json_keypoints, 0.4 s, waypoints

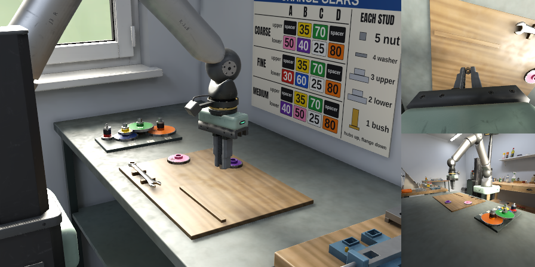R 1 -474 96, 0 0 -100, 96 29 0, 12. Base. Camera -875 55 506, 84 -45 -32, -48 -88 -1
{"arm": {"points": [1.5, -475.0, 215.5, -14.1, -479.2, 95.6, 16.6, -469.8, 95.5]}, "base": [0.0, 0.0, 0.000]}

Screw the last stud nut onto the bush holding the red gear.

{"arm": {"points": [149.9, -444.4, 218.7, 142.0, -450.7, 98.7, 156.7, -436.9, 98.7]}}
